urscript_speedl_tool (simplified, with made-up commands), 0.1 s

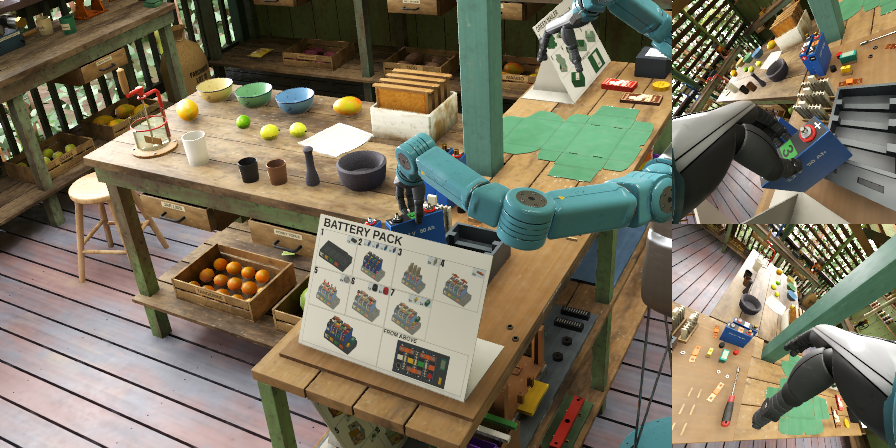R 454 725 1858, 0 100 0, -56 0 83, 96, tips 15 -12 123, 21 106 124, 4 106 125. L 61 935 1572, 3 100 -4, 32 -5 -95, 30, tips 16 -23 124, 21 -68 126, 4 -69 126. Base. Camera 2036, -6 51 86, 99 12 0

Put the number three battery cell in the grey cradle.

right: speedl(in_tool([0.000, 0.000, 0.000, 0.00, 0.00, 0.00]), a=5)
right: rq_move(0)
right: set_thumb([0.000, 0.000, 0.000])
right: set_index([0.000, 0.000, 0.000])
right: set_middle([0.000, 0.000, 0.000])
left: speedl(in_tool([0.110, 0.005, -0.020, -0.13, 0.00, 0.87]), a=5)
left: rq_move(214)
left: set_thumb([0.000, 0.000, 0.000])
left: set_index([0.000, 0.000, 0.000])
left: set_middle([0.000, 0.000, 0.000])
set_base([0.000, 0.000, 0.00])
